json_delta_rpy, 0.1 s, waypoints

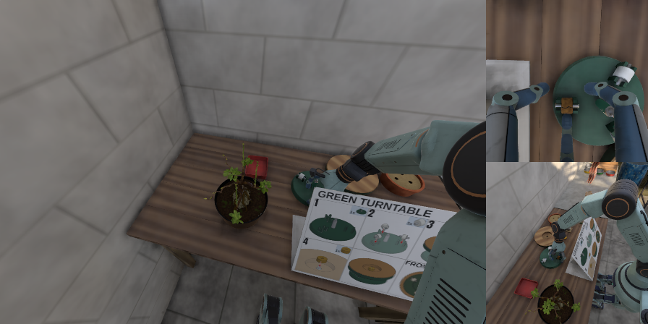R 461 50 49, -2 34 -94, 90 -41 -17, 63, tips 0 -40 146, 34 20 147, -34 19 146. Base. Camera 52 231 644, 64 17 -75, 26 -96 0

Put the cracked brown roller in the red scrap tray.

{"arm": {"position": {"x": 0.0, "y": 0.5, "z": -1.2}, "rotation": {"roll": -0.1, "pitch": -0.1, "yaw": -0.8}, "thumb": {"thumb_x": 0.0, "thumb_y": 2.5, "thumb_z": 0.0}, "index": {"index_x": -1.9, "index_y": -1.4, "index_z": 0.0}, "middle": {"middle_x": 1.9, "middle_y": -1.0, "middle_z": 0.0}}, "base": {"forward": 0.2, "left": 0.1, "turn_left": 0.0}}
